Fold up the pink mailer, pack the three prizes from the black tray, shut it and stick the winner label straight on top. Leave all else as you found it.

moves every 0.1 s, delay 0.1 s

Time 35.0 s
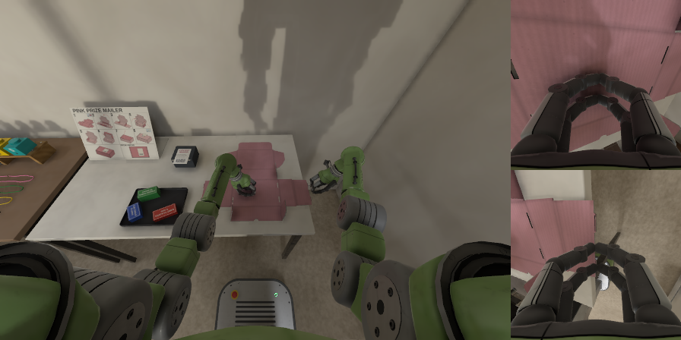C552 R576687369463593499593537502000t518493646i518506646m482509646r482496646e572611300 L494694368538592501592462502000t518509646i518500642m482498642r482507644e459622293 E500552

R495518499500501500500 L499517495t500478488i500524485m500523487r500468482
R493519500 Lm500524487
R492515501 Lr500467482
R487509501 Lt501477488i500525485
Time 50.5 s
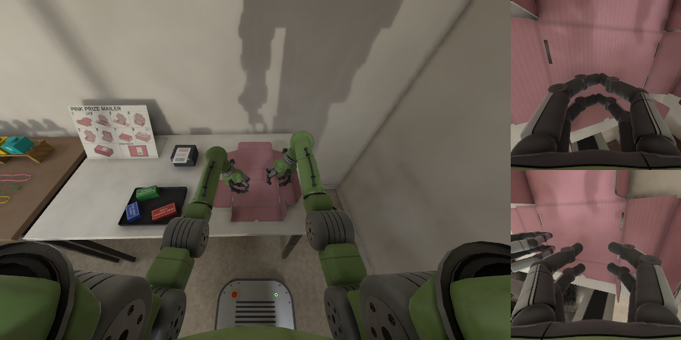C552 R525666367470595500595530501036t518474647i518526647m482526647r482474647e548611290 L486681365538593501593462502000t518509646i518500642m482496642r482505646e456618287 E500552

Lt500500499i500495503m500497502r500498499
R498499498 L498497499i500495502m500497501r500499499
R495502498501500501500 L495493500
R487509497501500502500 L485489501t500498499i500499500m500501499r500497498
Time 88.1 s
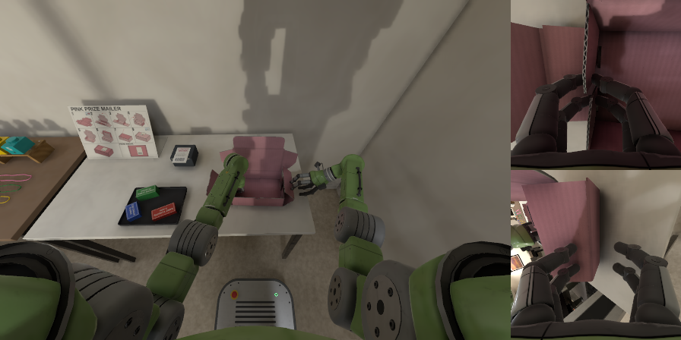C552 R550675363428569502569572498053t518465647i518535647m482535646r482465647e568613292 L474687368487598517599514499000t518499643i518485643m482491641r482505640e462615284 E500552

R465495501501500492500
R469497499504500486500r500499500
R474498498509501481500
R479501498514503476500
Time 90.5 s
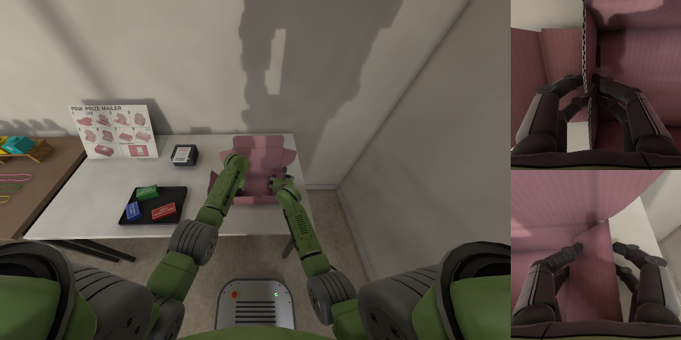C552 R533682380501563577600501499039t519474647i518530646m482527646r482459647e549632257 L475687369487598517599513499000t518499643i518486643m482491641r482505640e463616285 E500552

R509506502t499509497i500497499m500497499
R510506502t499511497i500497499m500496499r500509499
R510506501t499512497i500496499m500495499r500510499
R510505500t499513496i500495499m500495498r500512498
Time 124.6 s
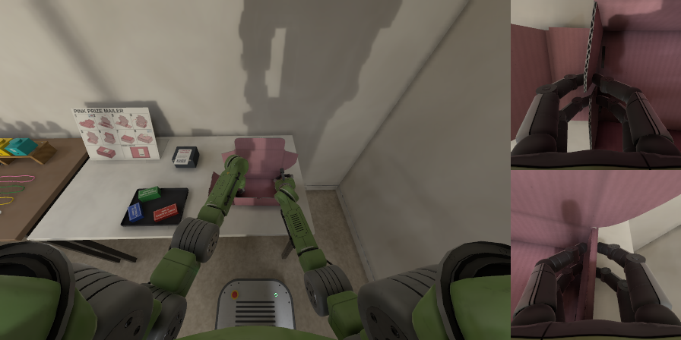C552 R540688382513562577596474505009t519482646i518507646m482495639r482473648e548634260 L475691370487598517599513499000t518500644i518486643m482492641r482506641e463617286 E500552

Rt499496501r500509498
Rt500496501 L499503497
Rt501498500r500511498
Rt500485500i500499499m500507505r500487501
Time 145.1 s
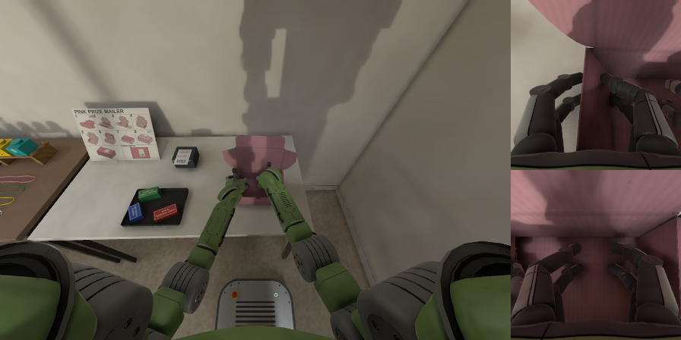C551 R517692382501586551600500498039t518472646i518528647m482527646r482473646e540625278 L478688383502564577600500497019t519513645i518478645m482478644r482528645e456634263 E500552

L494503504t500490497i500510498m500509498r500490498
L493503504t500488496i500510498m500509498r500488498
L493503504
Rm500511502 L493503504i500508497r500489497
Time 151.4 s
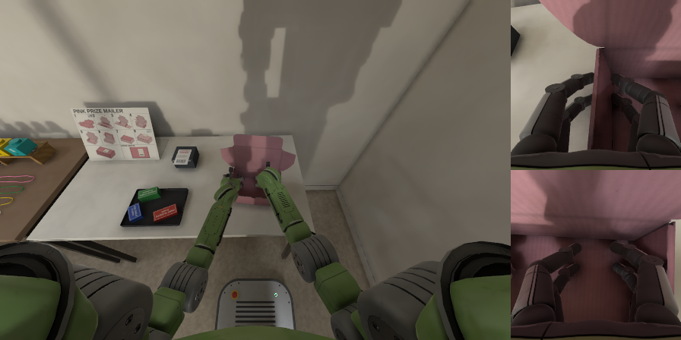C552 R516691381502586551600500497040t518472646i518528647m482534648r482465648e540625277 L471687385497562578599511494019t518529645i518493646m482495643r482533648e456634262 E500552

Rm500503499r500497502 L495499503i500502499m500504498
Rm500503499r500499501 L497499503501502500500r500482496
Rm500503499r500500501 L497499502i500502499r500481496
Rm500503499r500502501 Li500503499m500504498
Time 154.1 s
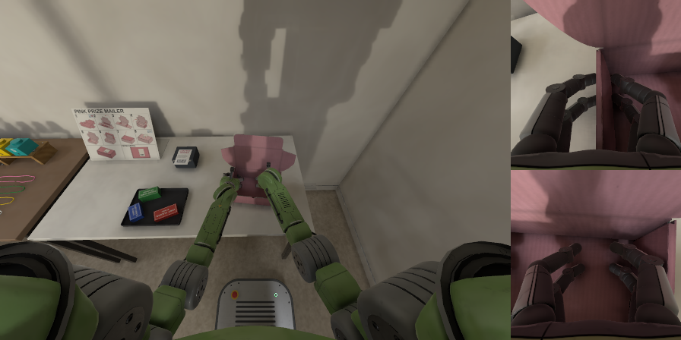C551 R517692381501586552600500498040t518472646i518528647m482529647r482474647e541625278 L470688386497562578597519488016t518529645i518497643m482500641r482533648e456634264 E500552

Rm500501500r500504499
Rr500501500 Li500501500r500495499
Rr500499500 Lr500494499
Rm500503500r500498501 Lr500494499
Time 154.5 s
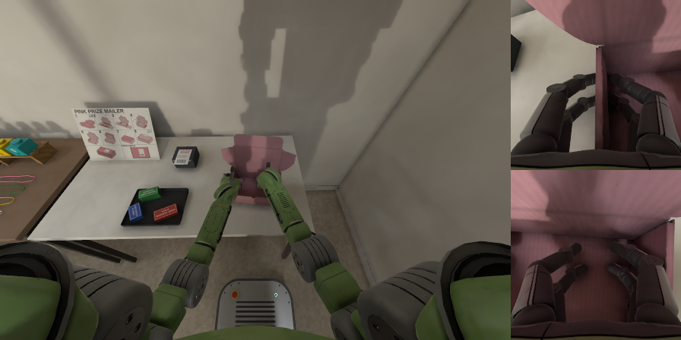C551 R517692381503586551600498498040t518472646i518528647m482527646r482479645e540625278 L470688386496564577597520488016t518529645i518497643m482500641r482527648e456634265 E500552

Rr500496501 Li500503499r500493499
Rr500495501 Li500504498r500493499
Rm500504501r500494502 Li500505498r500492499
Rr500493502
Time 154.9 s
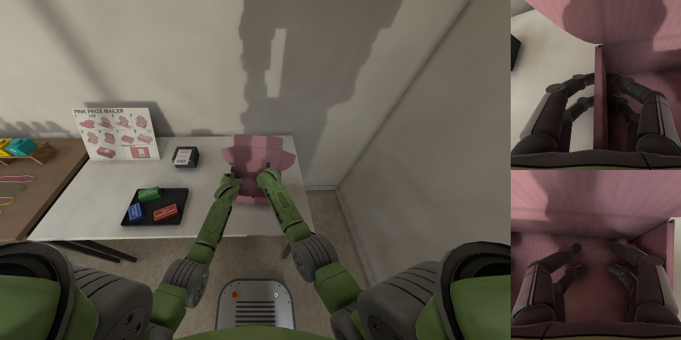C551 R517692381503586551600497498040t518472646i518528647m482526646r482479645e540625278 L470689386496564577597520489017t518529645i518496644m482500641r482525648e456634265 E500552

Rm500505501r500491503
Rr500490503
Rm500506501r500489503
Rr500488503 L498513500
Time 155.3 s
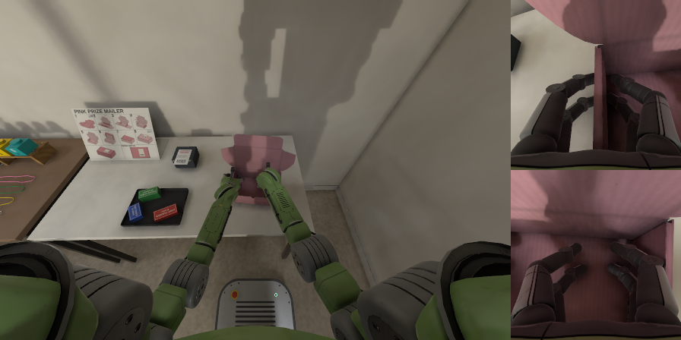C551 R517692381504586551600497497040t518472646i518528647m482526646r482478645e540625278 L470689386496564577597520489017t518529645i518496644m482500641r482524648e456634265 E500552

Rm500507500r500486503 L498515500504500502500
Rr500485503 L497517499504500503500
Rm500508500r500484503 L497519499504500504500
Rr500483503 L497521498i500503498m500501499r500492498
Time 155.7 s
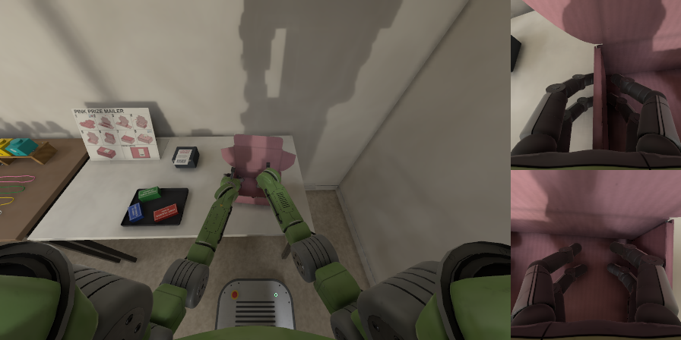C551 R517692381504586551600497498040t518472646i518528647m482526646r482478645e540625278 L470689386496563577597521488017t518529645i518496644m482500641r482524648e456634265 E500552

Rm500509500r500482503 L496522498i500505497m500502498r500491498
Rr500481504 L496522498i500508496m500503498r500491498
Rr500480504 Li500511495m500504498r500491498
Rm500510501r500480504 Lm500505498r500490498
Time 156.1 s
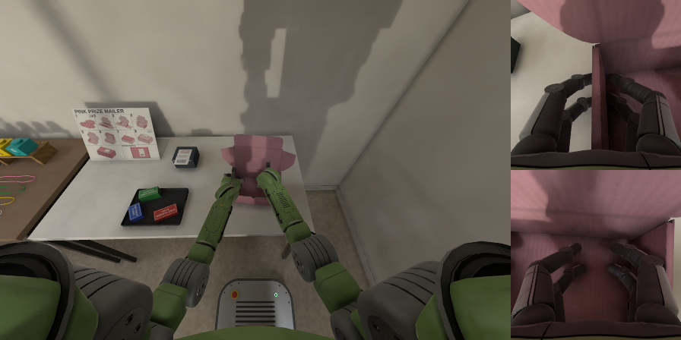C551 R517692381503586551600497498040t518472646i518528647m482526646r482476645e540625279 L471689386496564577597522487019t518529645i518494644m482500640r482523648e456634266 E500552

Rr500479504 Lm500506498
Rr500478504
Rr500477503 L496517498504498500500
Rm500511500r500477503 L496511499504498499500
Rr500476503 L497506499504498498500i500504499m500501499
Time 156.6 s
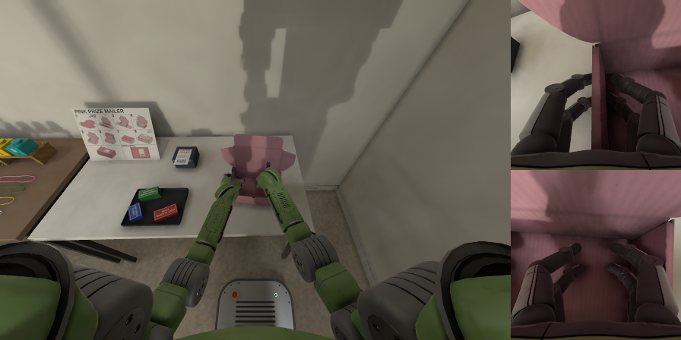C551 R517692381503586551600498498040t518472646i518528647m482526647r482475646e540625278 L471689386496565576597521487018t518529645i518495644m482500641r482523648e456634266 E500552

L498500500503499497500i500505498
Rm500512500r500476503 L499499500i500507498m500501498
Rr500475503 Li500509496m500502497r500489498
L500500500502501500500i500510496m500503497
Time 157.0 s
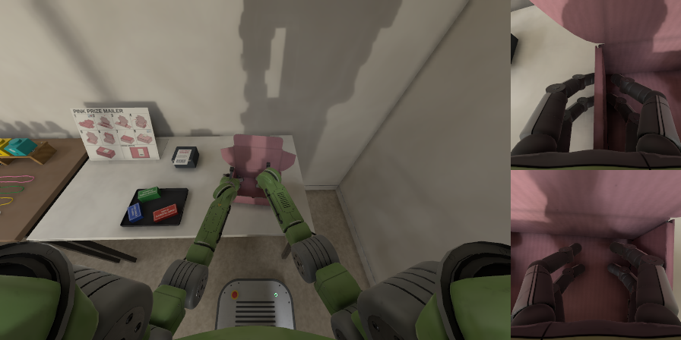C552 R517691380503586551600498497040t518472646i518528647m482527646r482474645e540625277 L470689385497565576598517489017t518529645i518496644m482500641r482524649e456634264 E500552

Rm500512500r500474503 Li500510494
Rm500513500
Rr500473503 Li500501499m500500501r500490498
L501500500502501499500i500500499r500496499
Rr500472503 L501499500501501497500i500500501m500499500r500501500
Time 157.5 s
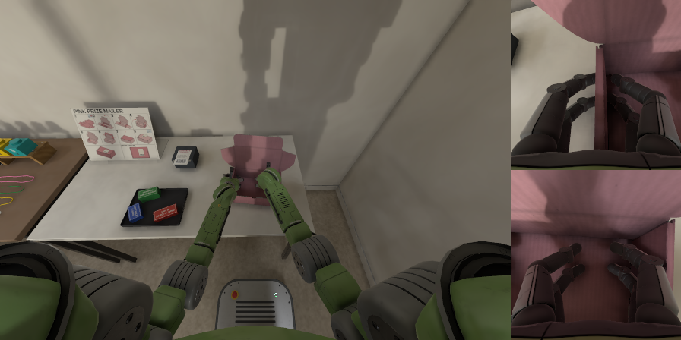C552 R517692380503586551600498497040t518472646i518528647m482527646r482474645e540625277 L470689385498564577598517489016t518529645i518497644m482500639r482524649e456634263 E500552

L501498500500500496500t500501500i500499500
Rm500514501r500471504 L502496499499500496500t500503500m500498499r500502500
L501484496499500497500t500503500i500498500m500498500r500502500
R504511496r500471503 L499470491t500505500i500495500m500495500r500505499
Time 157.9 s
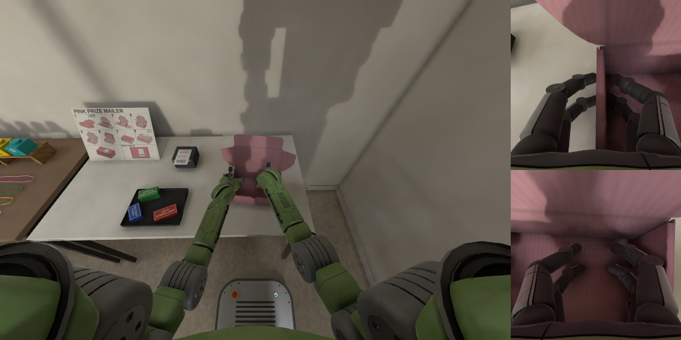C552 R517692380503586551600498497040t518472646i518528647m482527646r482474646e541625277 L470688385501565576599512489019t518530645i518495645m482498640r482525649e455633263 E500552

R503499493 L495458485497501501500t500511501i500482502m500478505r500512498
R500483489 L490452481492503503500t500516501i500471502m500468506r500514498
R496461489496499498500m500506499r500486500 L476466477480507507500t500518501i500467502m500465505r500516498
R495444488491499498500m500496499r500514499 L460487472468511510500t500512500i500476500m500476502r500511498
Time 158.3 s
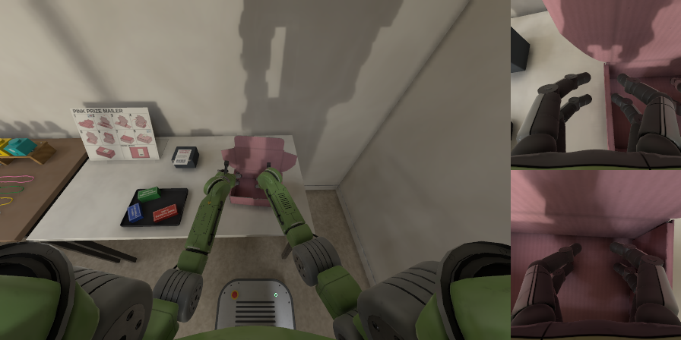C552 R517689377503587550600498498040t518472646i518528647m482538647r482450649e541624274 L468671378502569572598512486046t518541646i518479646m482480644r482536648e454629256 E500552

R508445486487499497500m500490499r500523498 L452500473461516510500t500504500m500486501r500506499
R526453487485499496500m500490500r500521498 L450503477459520509500t500499500m500494500
R544470490486498496500m500493500r500512498 L448503477464523508500t500496500r500499500
R557486492489497497500m500496500 L445503475471526506500t500496500i500499500r500499500
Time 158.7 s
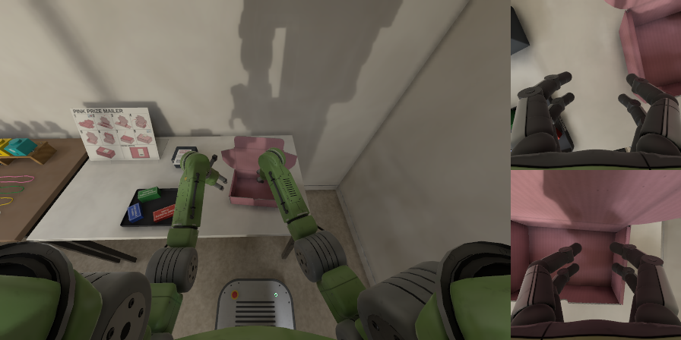C552 R521667372506593535600494500040t518472646i518528647m482532647r482467647e541614277 L449670367502596528590511458080t518552646i518456646m482456647r482546647e451618272 E500552

R563495491493497498500 L444503472482527504500t500496500m500499500
R564498490497497498500 L443503471493526502500t500496500
R563498490500497498500e510500496 L443505469498524501500e484512489
R561499491500498499500 L444505470499522501500
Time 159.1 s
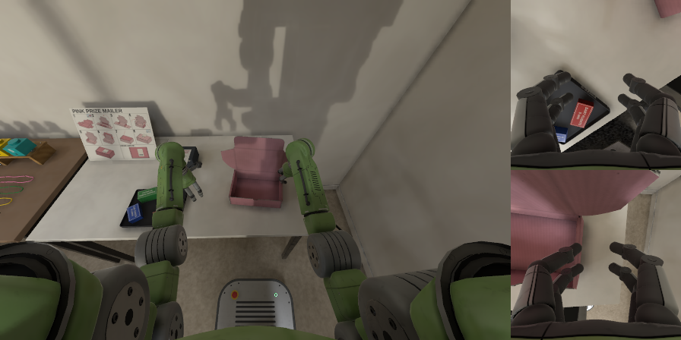C552 R546664368507597525599491505040t518472646i518528647m482528647r482471646e548612275 L425671354501600501566500425075t518547647i518455646m482455647r482545647e443614278 E500552

R558500493500498499500 L447505473500518501500
R553500495 L451505477500513501500
R543501495 L460505481499507501500
R533500495 L470503484
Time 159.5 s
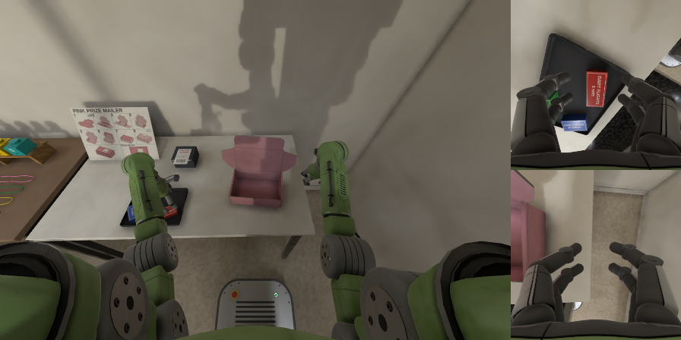C552 R572663366507596526599490509040t518472646i518528647m482528647r482471646e555612274 L402673343501600501543501410074t518545646i518455646m482455647r482545647e437617274 E500552

R520500496 L482501489
hold
hold
L501500500
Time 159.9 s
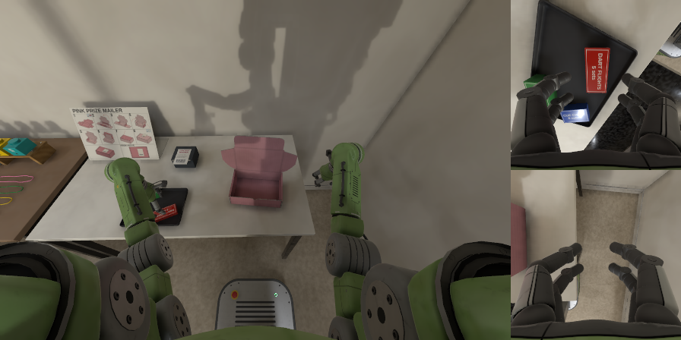C552 R581663364507596525599490509040t518472646i518528647m482528647r482472646e558612274 L393674338500600500541500409074t518545646i518455646m482455647r482545647e434618274 E500552

hold
hold
R501499499
L501498497
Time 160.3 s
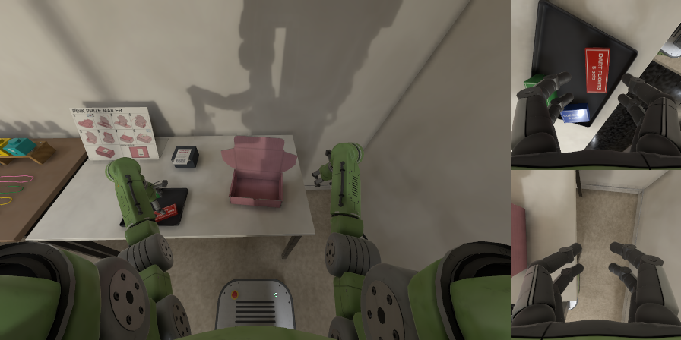C552 R581663364508596525599490508040t518472646i518528647m482528647r482472646e558612274 L393674339500600500542500409074t518545646i518455646m482455647r482545647e434618274 E500552

L501497496
L501497497
R500499499
hold
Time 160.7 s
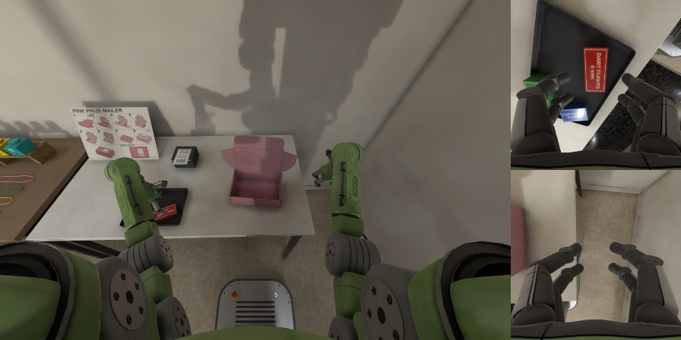C552 R581663364508596525599490508040t518472646i518528647m482528647r482472646e558612274 L393673338500600500542500409074t518545646i518455646m482455647r482545647e435618273 E500552

hold
Re500495501 L507511502
L513522505
L513531505
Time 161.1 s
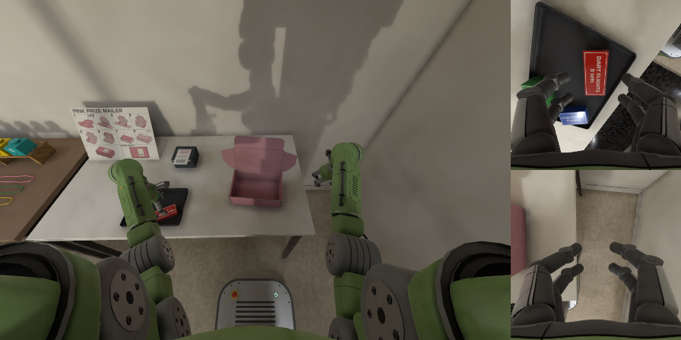C552 R581663364508596525599490509040t518472646i518528647m482528647r482472646e558611274 L395677339500600500542500409074t518545646i518455646m482455647r482545647e435619273 E500552

L510535504
L505531501
L502524500
L500513499
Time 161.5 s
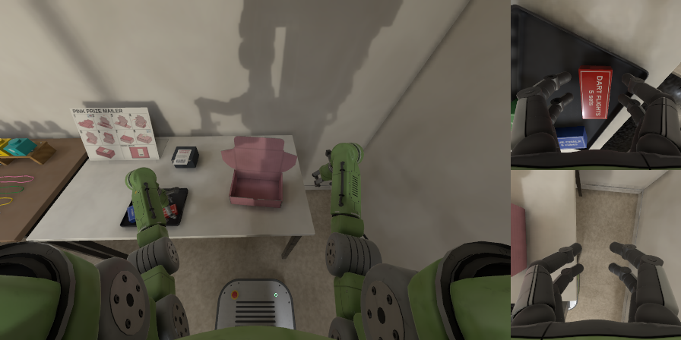C552 R581663364508596525599490508040t518472646i518528647m482528647r482472646e558611274 L398691340500600500542500409074t518545646i518455646m482455647r482545647e436623273 E500552

hold
L500499499
hold
Lt500497500i500503500m500503500r500497500
Lt500495500i500505500m500505500r500495500
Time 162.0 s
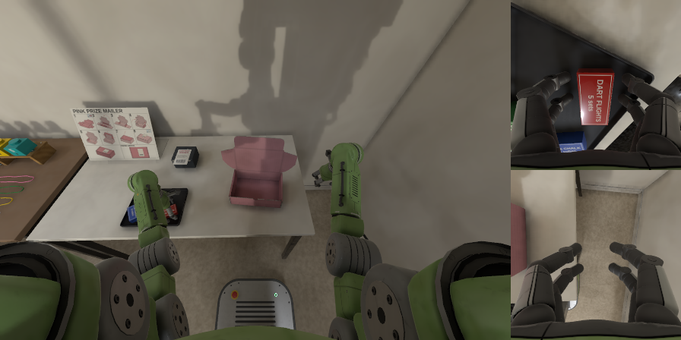C552 R581663364508596525599490508040t518472646i518528647m482528647r482472646e558611274 L398693340500600500542500409074t518545646i518455646m482455647r482545647e436625273 E500552

Lt500495500i500505500m500505500r500495500
Lt500495500i500505500m500505500r500495500
Lt500495500i500505500m500505500r500495500
Lt500495500i500505500m500505500r500495500
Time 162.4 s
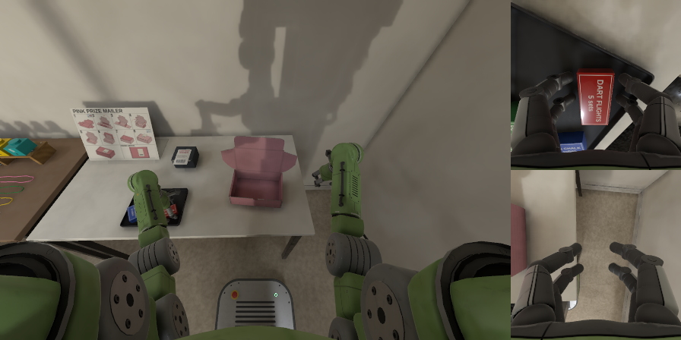C552 R581663364508596525599490508040t518472646i518528647m482528647r482472646e558611274 L398693340500600500542500409064t518540647i518460646m482460647r482540647e437625273 E500552

Lt500495500i500505500m500505500r500495500
Lt500495500i500505500m500505500r500495500
Lt500495500i500505500m500505500r500495500
Lt500495500i500505500m500505500r500495500
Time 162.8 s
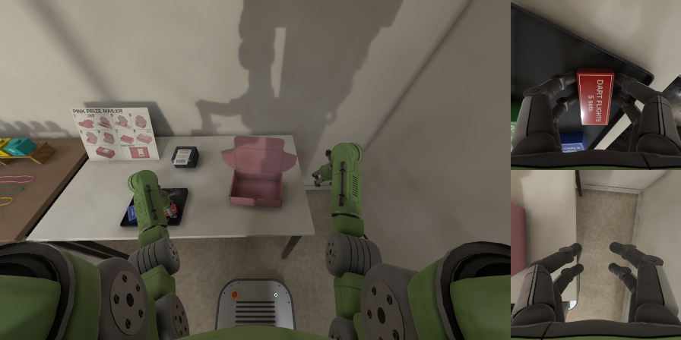C552 R581663364508596525599490508040t518472646i518528647m482528647r482472646e558611274 L398693340500600500542500409052t518534647i518466647m482466647r482534647e437625273 E500552

Lt500498500i500505500m500505500r500495500
Li500502500m500502500r500498500
Lt500495499i500507499m500507499r500494499
Lt500491498i500512497m500512497r500488497
L501497499t500490497i500514496m500514496r500486496
L500485500
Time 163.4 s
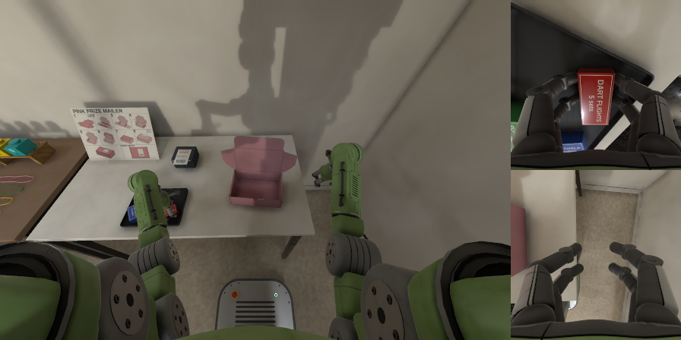C552 R581663364508596525599490508040t518472646i518528647m482528647r482472646e558611274 L398693340500600500542500409045t518530647i518469647m482469647r482531646e437625273 E500552

L501471501t500491498i500513497m500513497r500487497
L506460504500502500500
L514457508500507500500
L528467515500516501500
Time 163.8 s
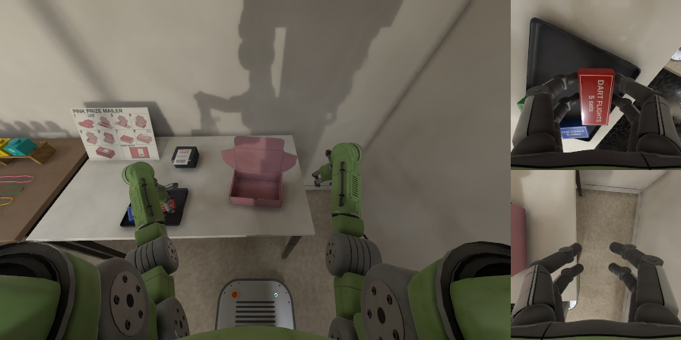C552 R581663364508596525599490508040t518472646i518528647m482528647r482472646e558611274 L400680342499600501539501408045t518530646i518470646m482470646r482530646e437621273 E500552

L541481521500525502500
L547489525501532503500
L548492525501536503500
L548494523500540503500
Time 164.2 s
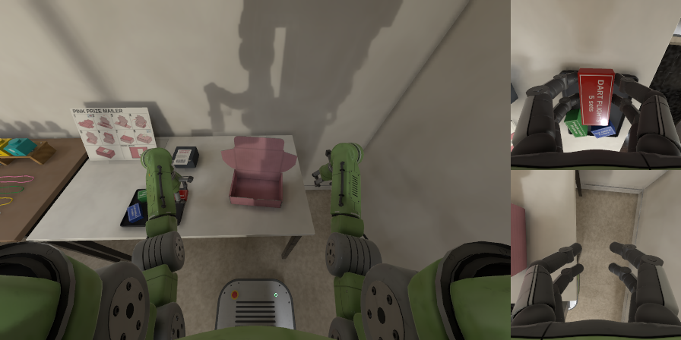C552 R581663364508596525599490508040t518472646i518528647m482528647r482472646e557611274 L418672352496600502500502400045t518530646i518470646m482470646r482530646e442618276 E500552

L548494522499542504500
L548494521499543505500
L548493520498543505500
Re500499501 L549493518498543505500e518502516
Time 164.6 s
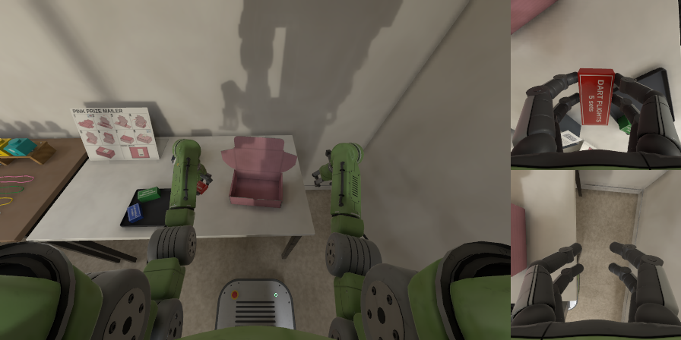C552 R581663364508596525599490508040t518472646i518528647m482528647r482472646e557611274 L439669362491599504440498420045t518530646i518470646m482470646r482530646e448618282 E500552

L550494516498543505500
L551495511497541505500
L552495505496538505500
L553497496497533505500
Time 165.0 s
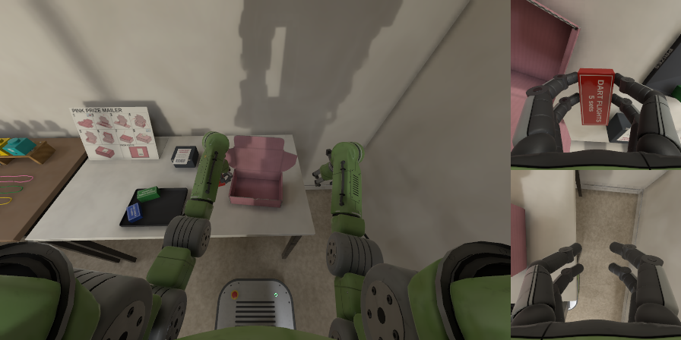C552 R581662364508596525599490508040t518472646i518528647m482528647r482472646e557610273 L461666368486599507405488471045t518530646i518470646m482470646r482530646e457617287 E500552

L552498490497527504500
L546499487498518502500
L539499487499509500500
L531499489
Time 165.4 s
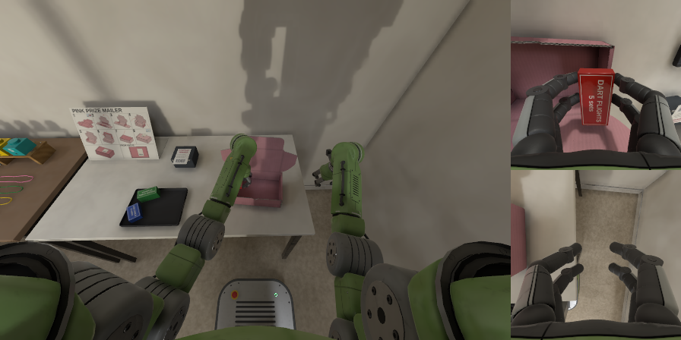C552 R581662364508596525599490508040t518472646i518528647m482528647r482472646e557610273 L482666364483598509402482507045t518530646i518470646m482470646r482530646e466617287 E500552

L523499491
L512499495
hold
hold
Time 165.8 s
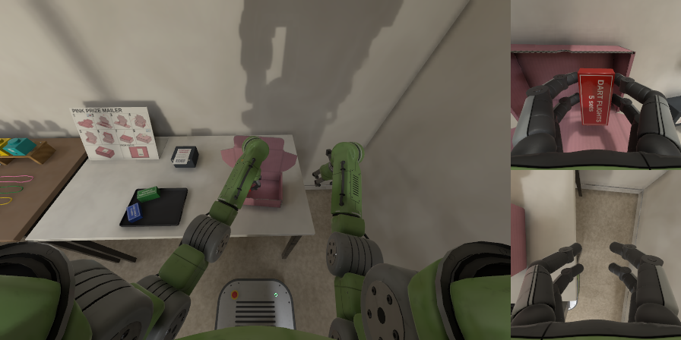C552 R581662364508596525599490508040t518472646i518528647m482528647r482472646e557610274 L491666361483598509402483508045t518530646i518470646m482470646r482530646e470616286 E500552

hold
hold
hold
L498499499
hold
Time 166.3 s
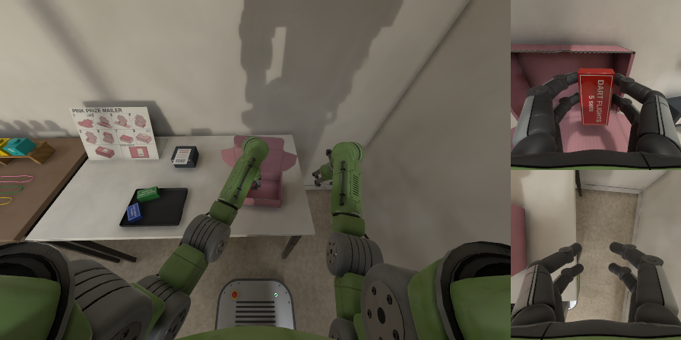C552 R581662364508596525599490508040t518472646i518528647m482528647r482472646e557610274 L490666362484598508402483508045t518530646i518470646m482470646r482530646e470616286 E500552

hold
hold
Re500494501 L498515501e500500501
L497531504
L496542506
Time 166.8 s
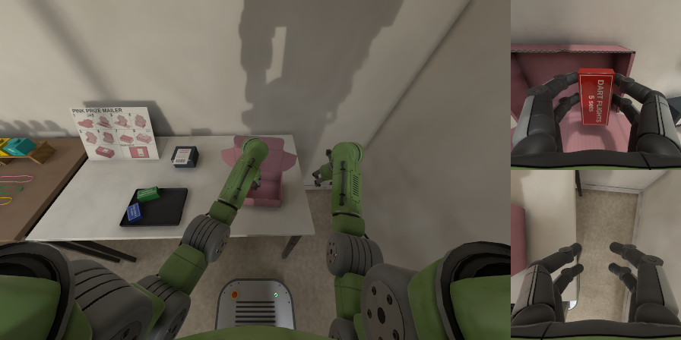C552 R581663364508596525599490508040t518472646i518528647m482528647r482472646e557610274 L490669362484598508402483508045t518530646i518470646m482470646r482530646e469616286 E500552

L495546506
L495540505501500500500
L496530503
L498516501
